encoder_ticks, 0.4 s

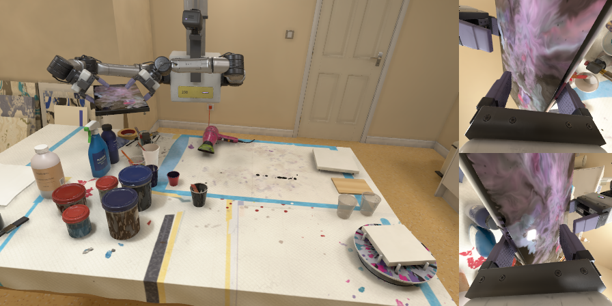R joints 111 64 -100 75 147 -100 2, 506 -405 339, -18 74 -64, -22 61 76, 79. L joints 111 -3 -94 85 85 -42 120, 493 -258 339, 34 -69 -64, -21 61 -77, 79. Torso joints 373. Base. Camera 1750 37 725, -87 10 -48, 8 100 5
3310,2780,913,2896,3723,911,2075,79,3314,2017,982,3017,3020,1565,3417,79,373,0,0,2048

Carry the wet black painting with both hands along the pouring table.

3310,2780,914,2896,3724,911,2075,79,3313,2016,982,3016,3018,1566,3419,79,373,0,-4,2039
